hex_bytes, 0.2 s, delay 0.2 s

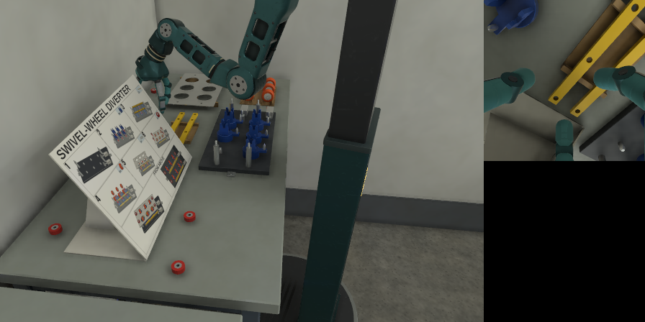R -269 505 1100, 0 100 0, 100 0 -1, 62, tips 0 -39 153, 34 20 152, -34 19 153. Base. Camera 632, 0 55 84, 100 -1 0

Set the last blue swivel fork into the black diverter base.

89567B88B7FC7FF76B957800800800800800800800800800800800800
